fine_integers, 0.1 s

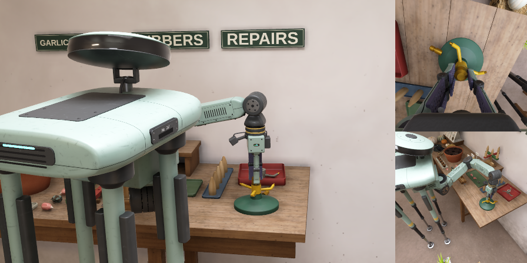R 614 -177 106, 0 0 -100, -92 -40 0, 26. Base. Camera -980 -735 720, 87 42 -26, 42 -91 -4
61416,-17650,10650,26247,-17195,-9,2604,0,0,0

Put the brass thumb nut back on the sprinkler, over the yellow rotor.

61415,-17651,10350,26579,-16675,-5,3624,-15,-5,-1
